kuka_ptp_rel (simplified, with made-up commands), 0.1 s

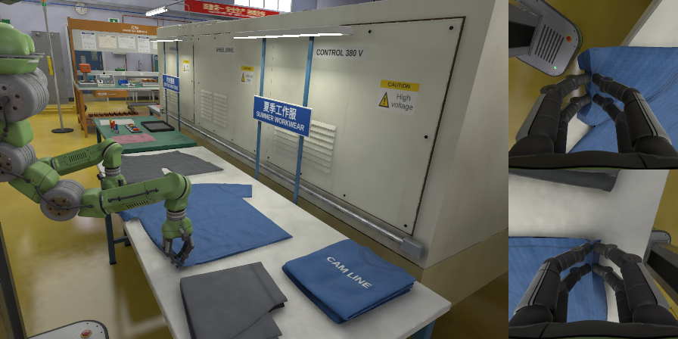R joints 18 -17 48 70 135 127 -64, 440 -311 33, 0 0 -100, -100 -2 0, 0, tips 18 -8 147, 18 7 147, -18 5 147, -18 -11 147. L joints -9 -33 32 107 130 134 -8, 325 158 34, 1 1 -100, 84 54 1, 0, tips 18 5 147, 18 -11 146, -18 -10 147, -18 6 147. Torso joints 760. Base. Camera 166 -1199 667, 50 80 -33, 86 -51 5

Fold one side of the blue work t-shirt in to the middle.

R: PTP_REL {A1 0.43, A2 -2.11, A3 1.02, A4 1.58, A5 -0.52, A6 0.81, A7 -0.95}
R: GRIP(0.6)
L: PTP_REL {A1 -0.33, A2 -1.90, A3 0.01, A4 1.91, A5 -0.03, A6 0.04, A7 0.30}
